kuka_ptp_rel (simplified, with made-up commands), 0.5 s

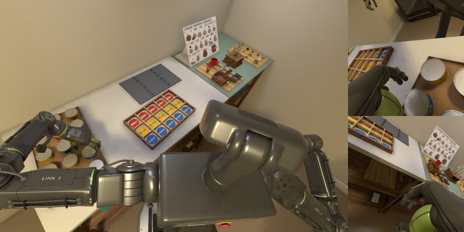R joints -48 49 64 134 88 -73 -15, 275 -398 145, 7 5 -100, 92 38 9, 28, tips 15 25 124, 24 68 125, 6 69 125, -10 40 66, -22 39 59. L joints 33 99 -56 94 135 -75 -108, 278 471 81, -1 0 -100, 1 100 0, 82, tips 15 1 125, 24 -95 125, 6 -95 125, -10 -40 66, -22 -39 59. Torso joints 458. Base. Camera -90 165 851, 59 -14 -80, -7 -99 12

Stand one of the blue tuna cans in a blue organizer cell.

R: GRIP(28.4)
L: PTP_REL {A1 0.14, A2 -0.49, A3 0.45, A4 -0.10, A5 -0.42, A6 -0.22, A7 0.66}
L: GRIP(81.7)
